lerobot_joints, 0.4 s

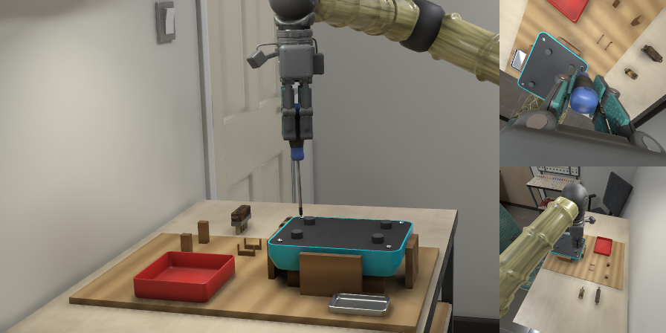R joints 114 33 89 102 -68 -97 -125, 679 -40 1108, 0 1 -100, 26 -97 -1, 30. Torso joints 530. Base. Camera 394 1362 1339, 25 -95 -20, -97 -25 -4
{"j1.pos": 114.1, "j2.pos": 33.2, "j3.pos": 88.9, "j4.pos": 102.0, "j5.pos": -67.6, "j6.pos": -97.1, "j7.pos": -125.0, "grip.pos": 27, "t1.pos": 529.9, "forward.pos": 0.0, "left.pos": 0.0, "turn_left.pos": 0.0}

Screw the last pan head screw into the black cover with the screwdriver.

{"j1.pos": 115.3, "j2.pos": 33.1, "j3.pos": 86.6, "j4.pos": 102.2, "j5.pos": -66.9, "j6.pos": -95.8, "j7.pos": -115.0, "grip.pos": 0, "t1.pos": 529.5, "forward.pos": -0.1, "left.pos": 0.2, "turn_left.pos": 0.0}
